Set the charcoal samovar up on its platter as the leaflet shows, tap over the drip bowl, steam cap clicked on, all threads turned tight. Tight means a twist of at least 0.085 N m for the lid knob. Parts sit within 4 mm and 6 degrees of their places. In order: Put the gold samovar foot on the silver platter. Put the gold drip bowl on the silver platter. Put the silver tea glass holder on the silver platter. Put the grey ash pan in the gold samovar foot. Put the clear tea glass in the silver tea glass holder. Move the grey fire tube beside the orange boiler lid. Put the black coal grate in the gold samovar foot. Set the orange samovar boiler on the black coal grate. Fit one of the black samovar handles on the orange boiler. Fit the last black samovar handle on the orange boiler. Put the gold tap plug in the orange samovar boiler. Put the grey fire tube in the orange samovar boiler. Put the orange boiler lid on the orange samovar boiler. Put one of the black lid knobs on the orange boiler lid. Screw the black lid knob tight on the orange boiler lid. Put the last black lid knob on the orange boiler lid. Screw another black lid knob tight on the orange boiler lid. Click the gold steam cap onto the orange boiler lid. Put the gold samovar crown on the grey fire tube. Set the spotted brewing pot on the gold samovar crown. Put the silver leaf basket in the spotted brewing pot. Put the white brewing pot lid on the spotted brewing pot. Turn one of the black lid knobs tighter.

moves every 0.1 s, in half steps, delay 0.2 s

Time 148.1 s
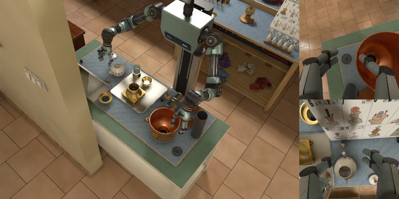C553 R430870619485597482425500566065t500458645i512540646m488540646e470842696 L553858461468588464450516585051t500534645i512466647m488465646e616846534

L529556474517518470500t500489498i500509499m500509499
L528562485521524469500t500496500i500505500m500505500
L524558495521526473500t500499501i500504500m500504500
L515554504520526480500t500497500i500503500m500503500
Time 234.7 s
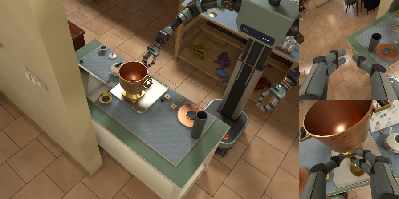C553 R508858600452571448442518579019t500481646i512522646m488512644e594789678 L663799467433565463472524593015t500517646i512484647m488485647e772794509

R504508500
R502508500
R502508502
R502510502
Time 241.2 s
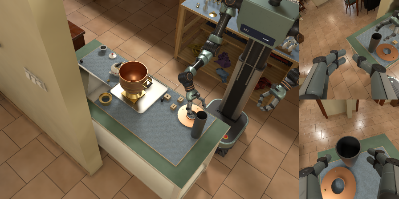C553 R590854494540570441417500444088t500447646i512552647m488552646e615807592 L663799467433565463472524593015t500517646i512484647m488485647e772794509

R509516489
R506506495
hold
R500498504500500500500
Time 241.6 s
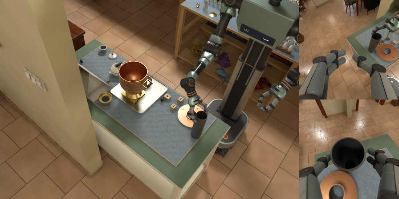C553 R593860489540570441417500444088t500447646i512552647m488552646e616804588 L663799467433565463472524593015t500517646i512484647m488485647e772794509

R500498504t500506500i500496500m500496500
Rt500513500i500488500m500488500
Ri500488500m500488500
Ri500488500m500488500
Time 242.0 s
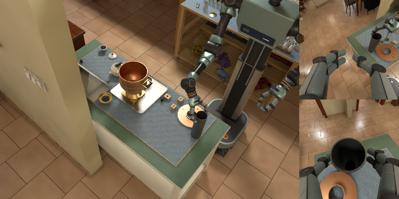C553 R593860489540571441417500444078t500453646i512548647m488548647e616804588 L663799467433565463472524593015t500517646i512484647m488485647e772794509

Rt500493500i500493500m500498500
Rt500503500m500494500
Rt500516498i500490499m500488499
Rt500526496i500486498m500482497
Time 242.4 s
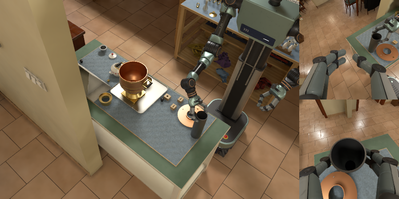C553 R593860489540571441417500444070t500453646i512539647m488540647e615804588 L663799467433565463472524593015t500517646i512484647m488485647e772794509

Rt500523496i500485497
Rt500527494i500479496m500477495
hold
Rt500527495m500477496
hold
hold
hold
R498496504
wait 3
R500480504
R498462500
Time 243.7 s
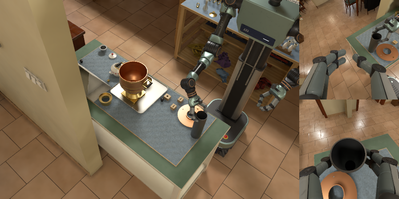C553 R593860489540571441417500444065t500457645i512539647m488539646e615804588 L663799467433565463472524593015t500517646i512484647m488485647e772794509

R488450487496500504500
R475444477493500507500
R466440468489498507500 L502498504
R464440464489500509500
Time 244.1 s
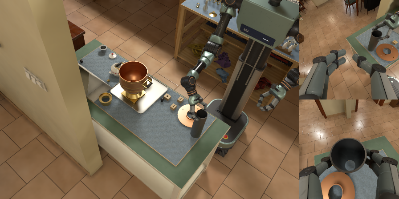C553 R591852486538570440417497444065t500457645i512539647m488539646e615803586 L663799467433565463472524593015t500517646i512484647m488485647e772794509

R470448469491500507500
R479460478493500505500
R489478491
R498490500498500502500
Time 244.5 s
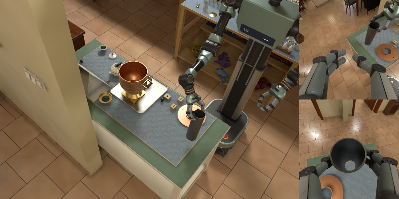C553 R584842478535568435418489444065t500457645i512539647m488539646e610797582 L663799467433565463472524593015t500517646i512484647m488485647e772794509

hold
hold
hold
B501495500
